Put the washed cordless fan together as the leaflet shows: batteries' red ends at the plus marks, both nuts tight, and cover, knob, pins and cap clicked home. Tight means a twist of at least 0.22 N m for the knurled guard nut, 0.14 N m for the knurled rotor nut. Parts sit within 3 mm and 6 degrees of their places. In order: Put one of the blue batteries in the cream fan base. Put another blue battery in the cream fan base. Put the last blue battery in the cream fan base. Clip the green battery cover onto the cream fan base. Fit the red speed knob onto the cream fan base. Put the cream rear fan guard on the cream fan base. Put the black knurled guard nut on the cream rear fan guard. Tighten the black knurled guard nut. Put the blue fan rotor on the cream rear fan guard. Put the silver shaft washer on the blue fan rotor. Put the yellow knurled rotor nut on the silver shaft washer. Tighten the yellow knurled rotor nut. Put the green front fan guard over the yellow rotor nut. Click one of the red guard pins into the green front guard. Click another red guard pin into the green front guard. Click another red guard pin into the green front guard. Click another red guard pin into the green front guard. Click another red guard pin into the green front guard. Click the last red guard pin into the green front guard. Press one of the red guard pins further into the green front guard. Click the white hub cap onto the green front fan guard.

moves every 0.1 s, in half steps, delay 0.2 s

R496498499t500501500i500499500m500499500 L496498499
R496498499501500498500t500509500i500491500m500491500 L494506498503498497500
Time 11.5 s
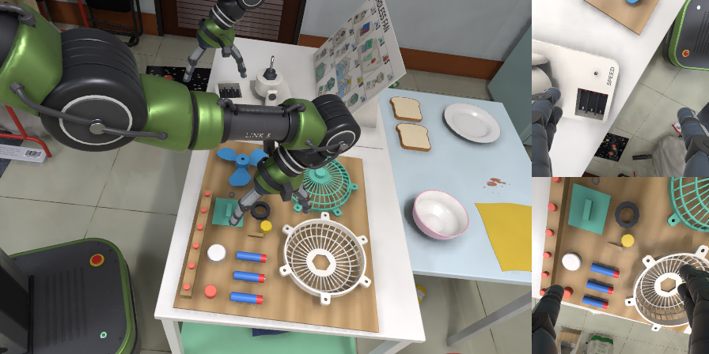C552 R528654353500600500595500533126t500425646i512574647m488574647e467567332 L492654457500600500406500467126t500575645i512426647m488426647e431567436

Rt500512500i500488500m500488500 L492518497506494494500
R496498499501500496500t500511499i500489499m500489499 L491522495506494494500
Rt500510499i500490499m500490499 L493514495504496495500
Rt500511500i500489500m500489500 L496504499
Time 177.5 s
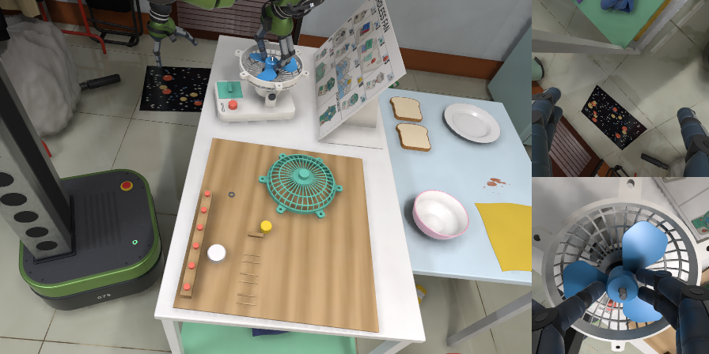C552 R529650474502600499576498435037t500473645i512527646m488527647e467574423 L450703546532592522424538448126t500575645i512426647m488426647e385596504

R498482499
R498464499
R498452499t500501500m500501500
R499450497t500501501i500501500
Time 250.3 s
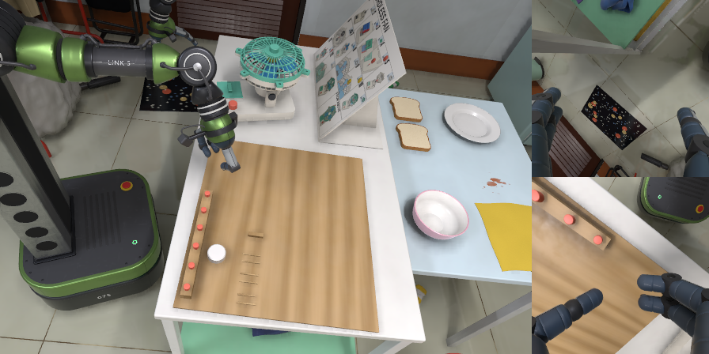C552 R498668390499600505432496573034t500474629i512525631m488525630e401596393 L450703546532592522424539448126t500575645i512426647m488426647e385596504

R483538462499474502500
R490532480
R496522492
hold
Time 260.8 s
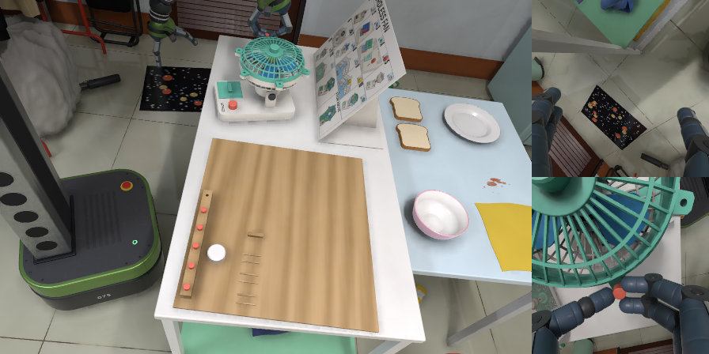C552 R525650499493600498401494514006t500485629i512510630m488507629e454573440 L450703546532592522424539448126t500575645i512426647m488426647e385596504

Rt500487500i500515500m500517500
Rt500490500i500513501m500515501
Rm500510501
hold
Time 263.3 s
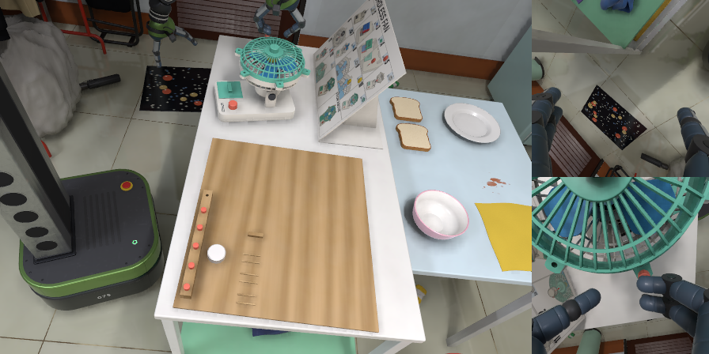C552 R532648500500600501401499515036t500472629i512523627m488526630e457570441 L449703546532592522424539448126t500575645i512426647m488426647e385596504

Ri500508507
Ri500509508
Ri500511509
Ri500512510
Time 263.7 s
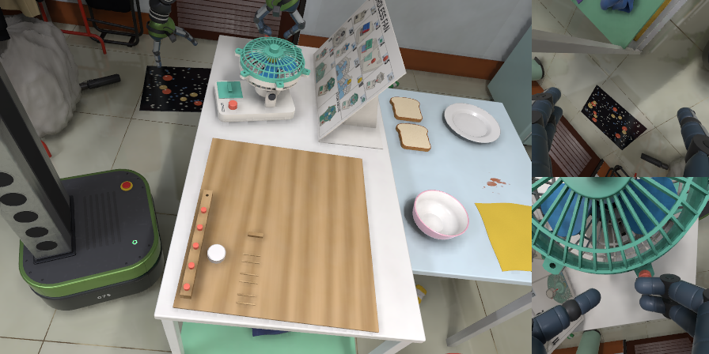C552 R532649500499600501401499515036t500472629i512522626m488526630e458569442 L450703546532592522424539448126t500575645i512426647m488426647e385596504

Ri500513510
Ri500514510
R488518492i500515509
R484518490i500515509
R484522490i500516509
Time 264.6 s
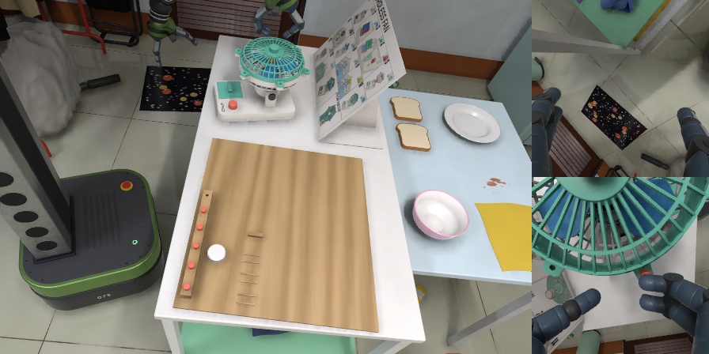C552 R531649500499600501401499515038t500472629i512526630m488526630e457570441 L450703546532592522424539448126t500575645i512426647m488426647e385596504

R492522493
hold
Ri500515508
Ri500515508
Ri500516508
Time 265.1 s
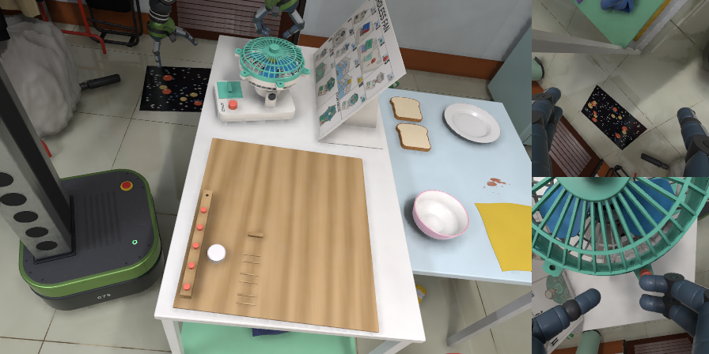C552 R531649500499600501401499515038t500472629i512527630m488526630e457570442 L450703546532592522424539448126t500575645i512426647m488426647e385596504

hold
R490512492t500505500i500499503m500495500
R490498492i500496501
R491476490t500505500i500495501m500495500
R493452485t500504500i500496501m500496500
R491432471501502498500t500504498i500497499m500497499
R484430448500504500500t500509495i500494497m500493497
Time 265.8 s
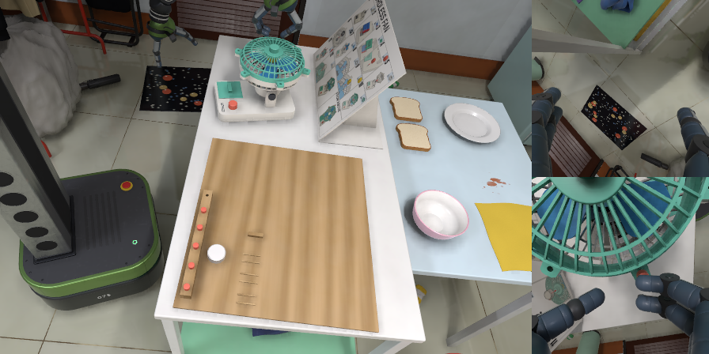C552 R530647499499600500401499515028t500477629i512522631m488521630e455573439 L450703546532592522424538448126t500575645i512426647m488426647e385597504

R477440422500506500500t500501500i500498500m500499500
R470456398499508502500t500503499i500497499m500497499
R466472380499510502500t500496503i500502502m500503502
R465488371499512502500i500502501
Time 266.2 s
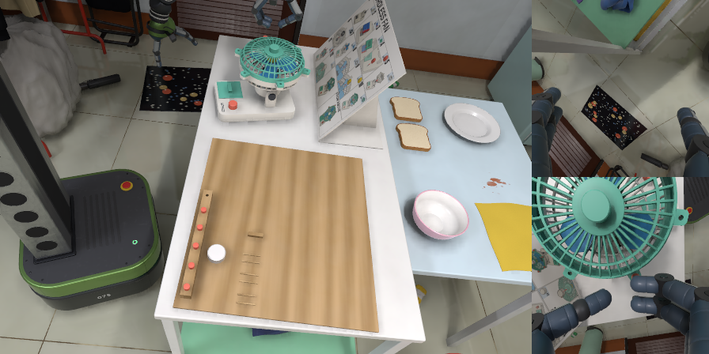C552 R528636490500600501402500517018t500482627i512518630m488517629e448582430 L450703546532592522424539448126t500575645i512426647m488426647e385597504

R462502366499512502500t500497502
R462514366499514502500
R462522368499514502500
R461528370499514502500
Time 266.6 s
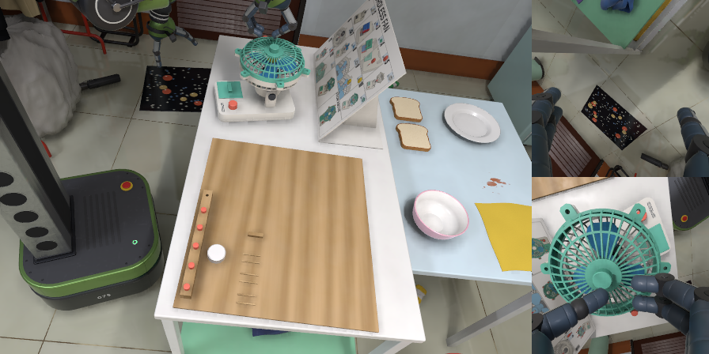C552 R522634469499600501403499524023t500479629i512519631m488519631e438591415 L450703546532592522424539448126t500575645i512426647m488426647e385596504

R463534370499514502500
R462538372499516502500
R464542373499516502500
R463544375499516502500
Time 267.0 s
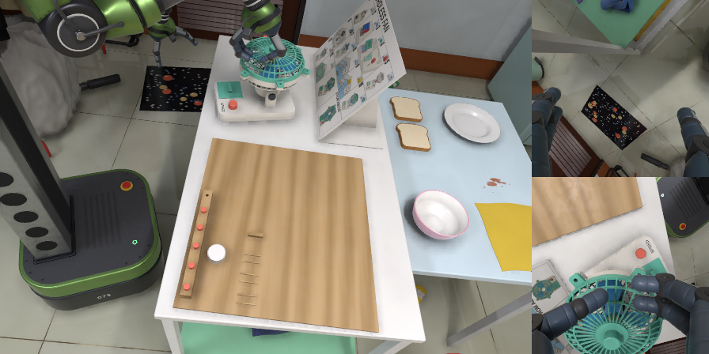C552 R515639447498600502405498532023t500479629i512520631m488520631e427595403 L450703546532592522424539448126t500575645i512426647m488426647e385596504

R463548375499516502500
R463548377499516502500
R463550377499516502500
R465550377499516502500
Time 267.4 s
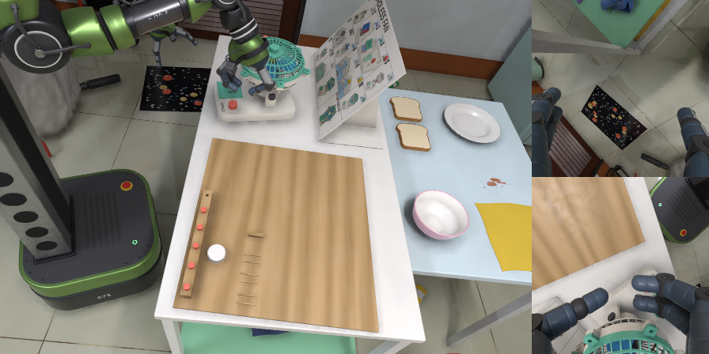C552 R509647426497600502409497541023t500479629i512520631m488520631e415597395 L450703546532592522424539448126t500575645i512426647m488426647e385596504

R465552377499514502500
R464552379500514500500
R464552379500512500500
R464552379500512500500
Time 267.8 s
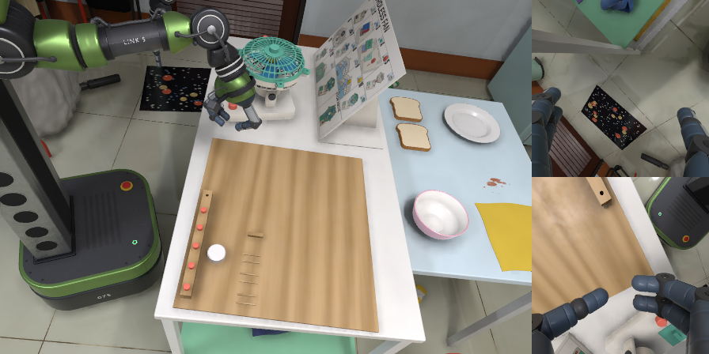C552 R503656405496600503413495549023t500479629i512520631m488520631e405597392 L450703546532592522424539448126t500575645i512426647m488426647e385596504

R463552381499512502500
R465550388500510500500
R471548401498508499500
R475546419498506499500
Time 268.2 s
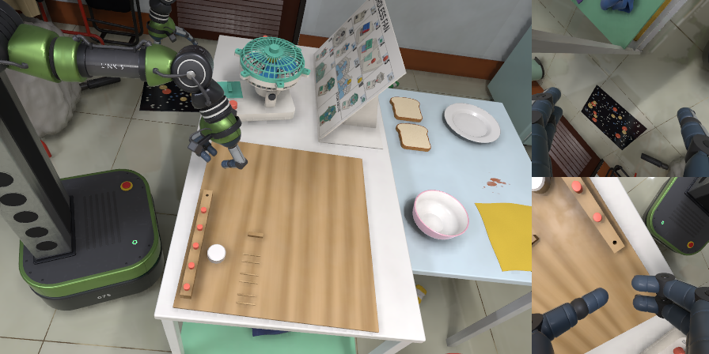C552 R497665384495600504417494555023t500479629i512520631m488520631e399596394 L450703546532592522424539448126t500575645i512426647m488426647e385596504

R482544443
R488538468
R495530485
hold
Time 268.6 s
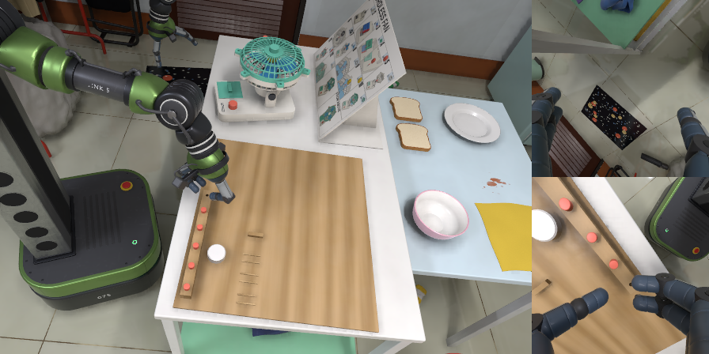C552 R493673371496600504419494558023t500479629i512520631m488520631e399596396 L450703546532592522424539448126t500575645i512426647m488426647e385596504

hold
hold
hold
R499510502
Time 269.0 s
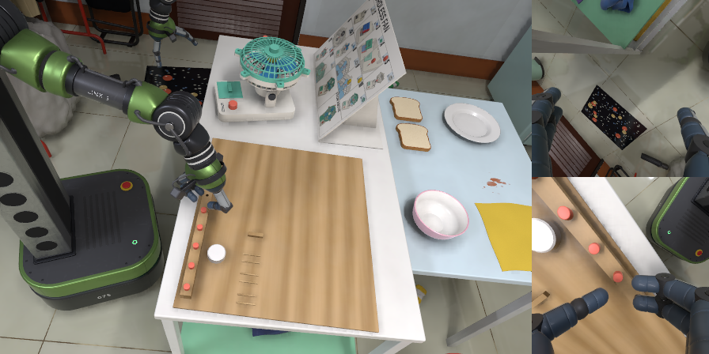C552 R493676370496600504419494558023t500479629i512520631m488520631e400596396 L450703546532592522424539448126t500575645i512426647m488426647e385596504

R499522502
R502532501
R502534501
R500532500
R498526499
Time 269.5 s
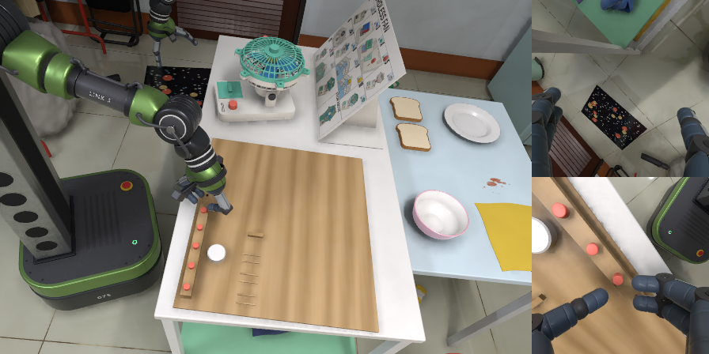C552 R493679370496600504419494558023t500479629i512520631m488520631e401596396 L450703546532592522424539448126t500575645i512426647m488426647e385596504

R498516499
hold
hold
hold
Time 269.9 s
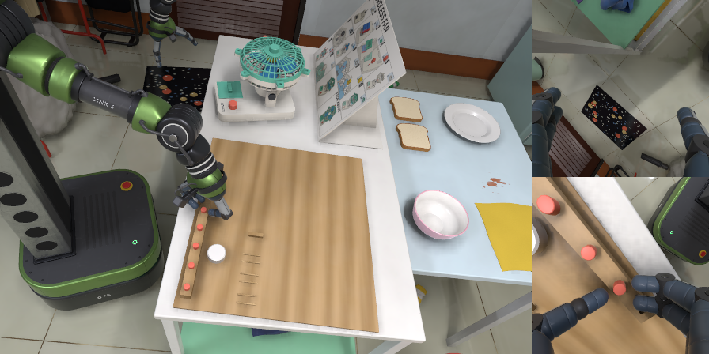C552 R493684371496600504419494558023t500479629i512520631m488520631e402597396 L450703546532592522424539448126t500575645i512426647m488426647e385596504

Rt500504500i500496500m500496500
Rt500505500i500495500m500495500
Rt500505500i500495500m500495500
Rt500505500i500495500m500495500
Rt500505500i500495500m500495500
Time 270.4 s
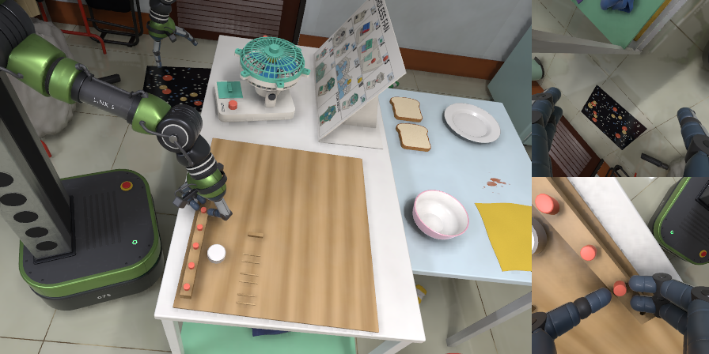C552 R493684371496600504419495558015t500484629i512515631m488515631e402597396 L450703546532592522424539448126t500575645i512426647m488426647e385596504

Rt500500499i500495500m500495500
Rt500499500i500495500m500495500
Ri500500499m500495500
Ri500501500m500495500
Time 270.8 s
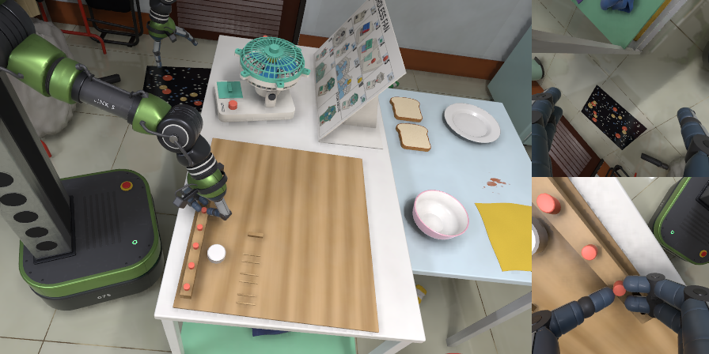C552 R493684371496600504419494558008t500485630i512511631m488510631e402597396 L450703546532592522424539448126t500575645i512426647m488426647e385596504

Rt500502499i500499499m500500499
Rt500504498i500496499m500500499
hold
Ri500497499
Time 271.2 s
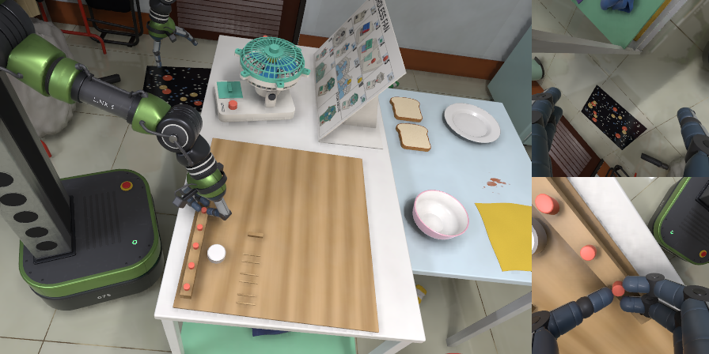C552 R493684371496600503419495558007t500485630i512510630m488507630e402597396 L450703546532592522424539448126t500575645i512426647m488426647e385596504

R498492499
R498486499
R498480499
R498478499
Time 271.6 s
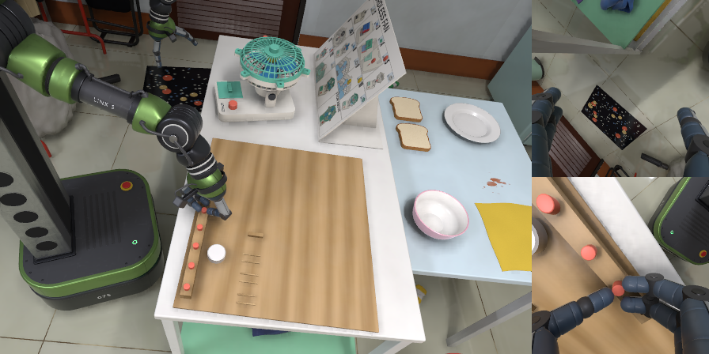C552 R493683370496600503419494558005t500486629i512510631m488507630e402597396 L450703546532592522424539448126t500575645i512426647m488426647e385596504

R498478499i500496499
R498478499
R500476500
R499472502500502500500
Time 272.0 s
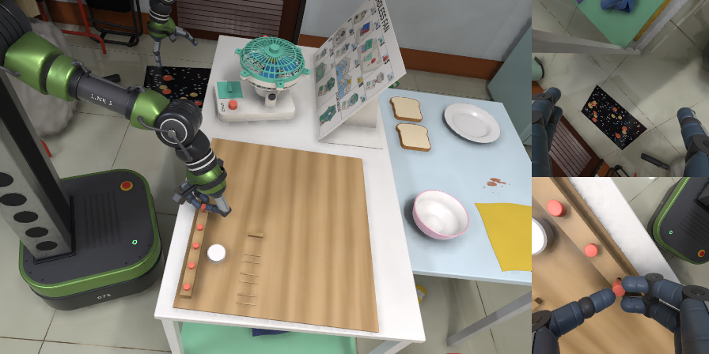C552 R493679370496600503419495558005t500486629i512510631m488507630e401596396 L450703546532592522424539448126t500575645i512426647m488426647e385596504

R499466510500510500500
R502462520498520499500
R505460535499536496500
R507460547500548494500
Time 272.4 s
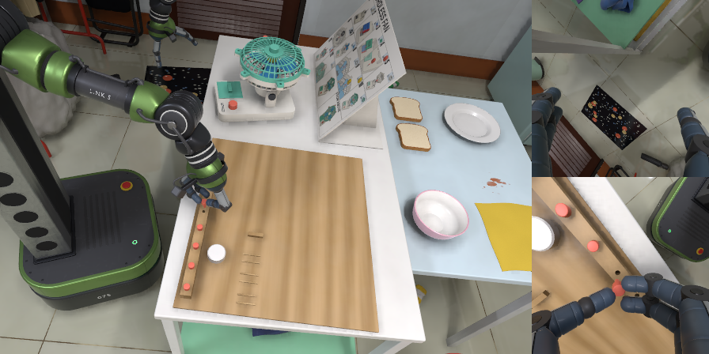C552 R494674372496600504422495562005t500486629i512510631m488507630e399596396 L450703546532592522424539448126t500575645i512426647m488426647e385596504

R507460558502560488500
R507460564503570484500
R508462567507578479500i500496497m500499499
R508464567512582479500
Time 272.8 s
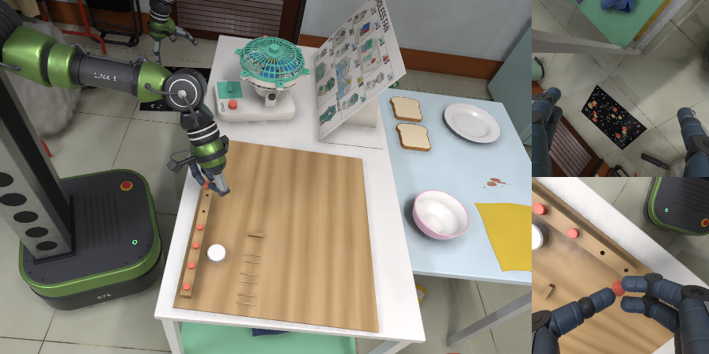C552 R495667381503600504445498584005t500486629i512510631m488507630e399596394 L450703546532592522424539448126t500575645i512426647m488426647e385596504

R509464565516582478500t500503499i500495496m500498499
R508466562521582478500
R507468560522582478500i500494496
R505470557526582480500t500504498m500499499
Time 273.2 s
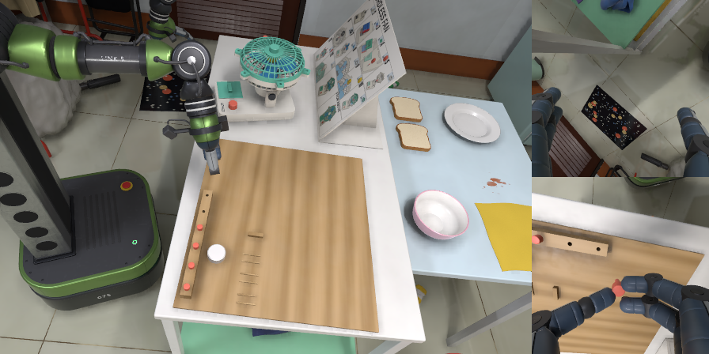C552 R497661392519598507490495599004t500487629i512510631m488505629e400596392 L450703546532592522424539448126t500575645i512426647m488426647e385596504

R505472557532580482500
R506472555536578481500m500499500
R506472555538578482500
R505472553541576485500
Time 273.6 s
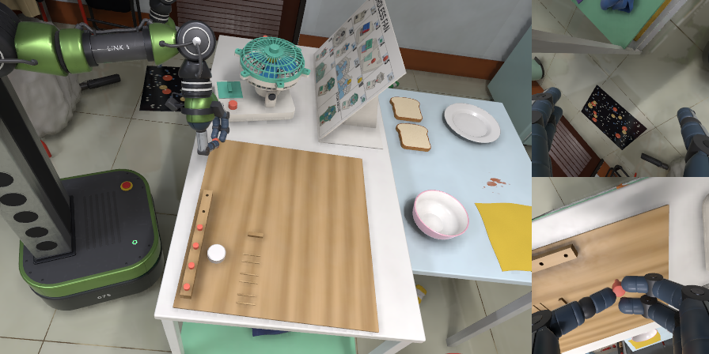C552 R499656403535593510535477591003t500487628i512510631m488505628e402596391 L450703546532592522424539448126t500575645i512426647m488426647e385596504

R505472553543576487500t500502500
R507474553545574492500t500503499i500493496
R507474553546574495500
R508474556549574500500
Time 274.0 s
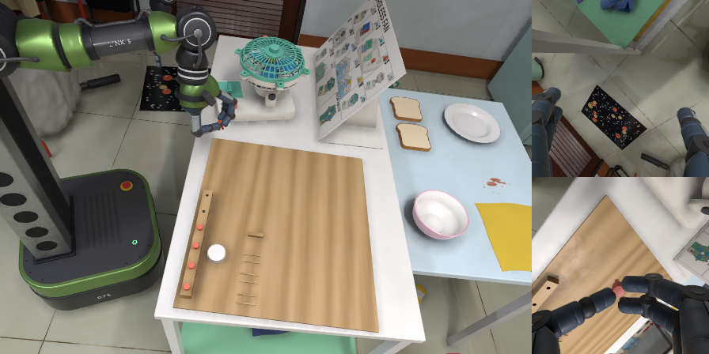C552 R500652412548587512567454559003t500487629i512510631m488504629e402597391 L450703546532592522424539448126t500575645i512426647m488426647e385596504

R508474556549574505500
R510472556548574508500
R509472558546572514500
R510472561544572520500
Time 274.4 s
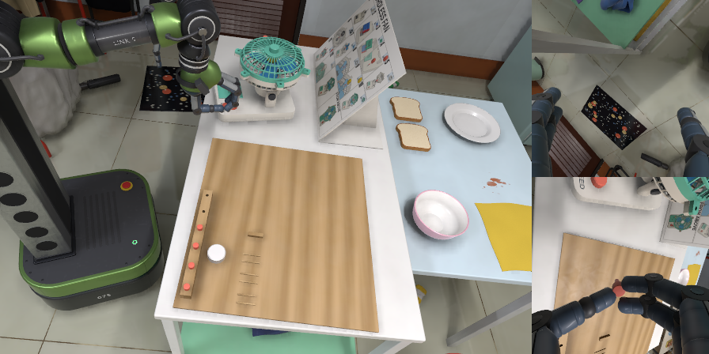C552 R502647422553584513583445510003t500487629i512510631m488504629e405597391 L450703546532592522424539448126t500575645i512426647m488426647e385596504

R512474562540574525500
R512476563536574530500
R513476566529576533500
R512478568523574538500
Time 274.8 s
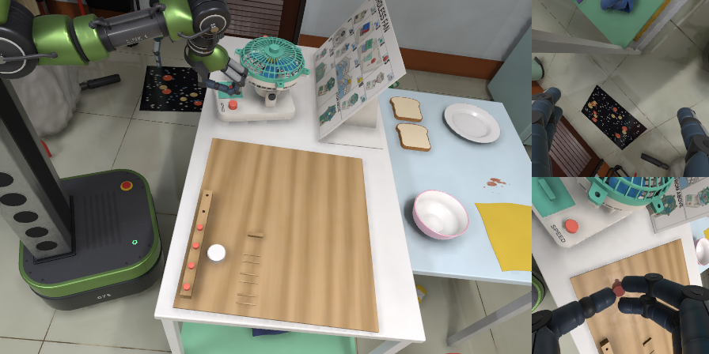C552 R505643432548587511583459462003t500487629i512510631m488504629e411597393 L450703546532592522424539448126t500575645i512426647m488426647e385596504

R513480570510572544500
R515482571500568549500
R515488571494564549500
R515494567489560543500
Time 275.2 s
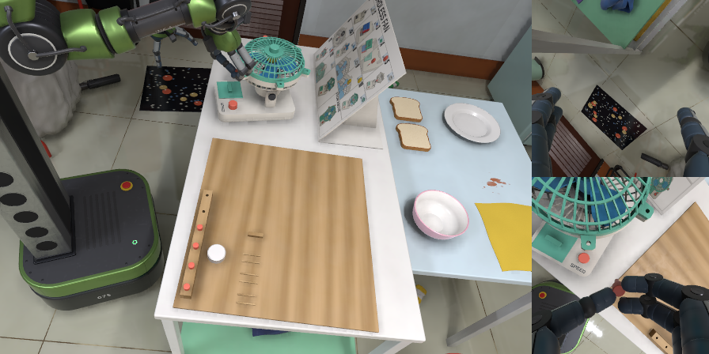C552 R507640444528596502565482426003t500487629i512510631m488504629e423596398 L450703546532592522424539448126t500575645i512426647m488426647e385596504

R511504559489550530500t500503499i500492495
R507512551491540520500
R503522533497526509500
R500524517499514504500t500503500
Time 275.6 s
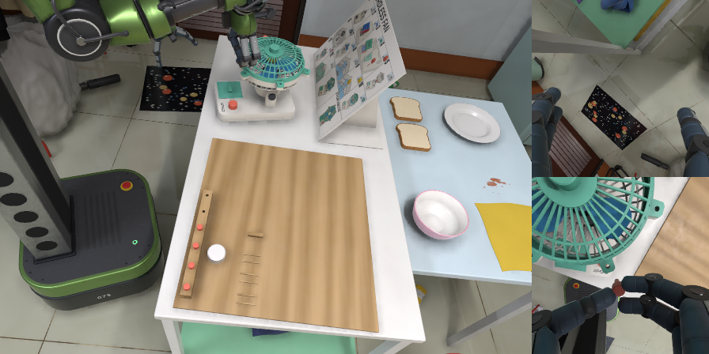C552 R509641455506599490542489410003t500487629i512510631m488504629e436593406 L450703546532592522424538448126t500575645i512426647m488426647e385596504

R499520504t500501500i500494497m500501501
Ri500495498m500502501
hold
hold
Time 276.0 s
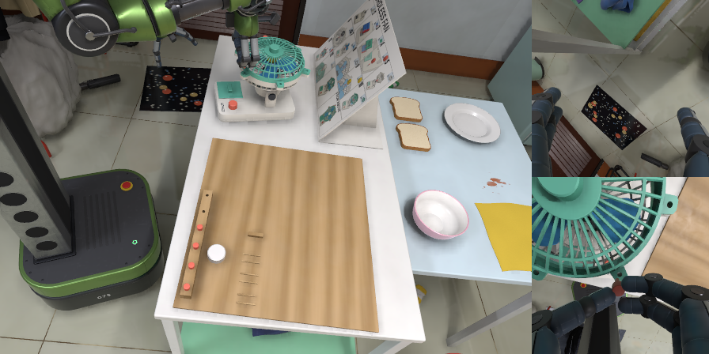C552 R509644457504599489537489408004t500486630i512510631m488505629e437593407 L450703546532592522424539448126t500575645i512426647m488426647e385596504

Ri500496497
hold
R499498497503500499500
R500500494504500495500
R501502492506500496500
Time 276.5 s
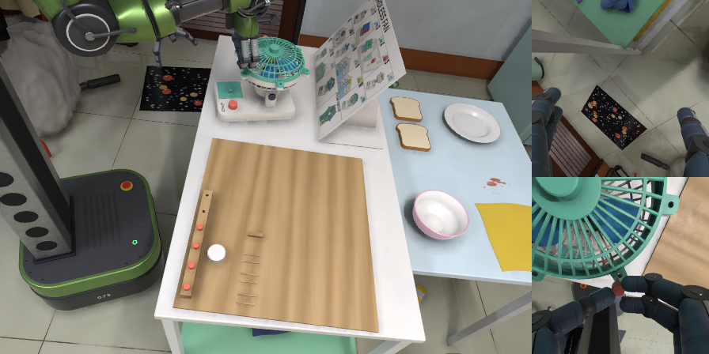C552 R509644457504599489537489408005t500486630i512510631m488506630e437593407 L450703546532592522424538448126t500575645i512426647m488426647e385596504

R501504492506500496500
R500504494
hold
R499500497501500498500
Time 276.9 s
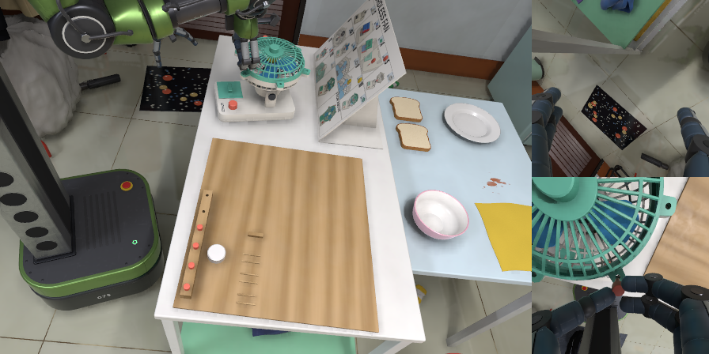C552 R510645456506600492537491407005t500486630i512510631m488506630e435593405 L450703546532592522424539448126t500575645i512426647m488426647e385596504

hold
hold
hold
R498504499
